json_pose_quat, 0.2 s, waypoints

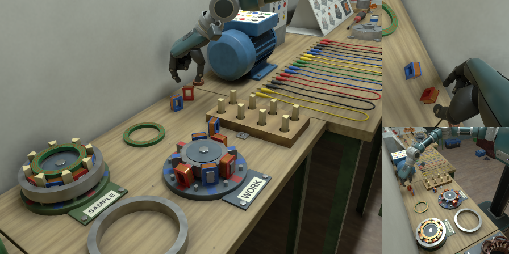R 719 -239 63, 8 -15 -99, 87 49 0, 23, tips 15 21 124, 15 74 126, 6 44 74, -10 41 66, -21 39 59. Base. Camera 180 420 418, 54 -66 -51, -79 -60 -6
{"arm": {"position": [0.719, -0.239, 0.063], "rotation": [0.073, 0.504, 0.860, -0.043], "gripper": 0.023, "thumb": [0.015, 0.021, 0.124], "index": [0.015, 0.074, 0.126], "middle": [0.006, 0.044, 0.074], "ring": [-0.010, 0.041, 0.066], "little": [-0.021, 0.039, 0.059]}, "base": [0.000, 0.000, 0.000]}

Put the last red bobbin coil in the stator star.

{"arm": {"position": [0.719, -0.239, 0.060], "thumb": [0.015, 0.020, 0.124], "index": [0.015, 0.073, 0.126], "middle": [0.006, 0.043, 0.074], "ring": [-0.010, 0.041, 0.065]}}
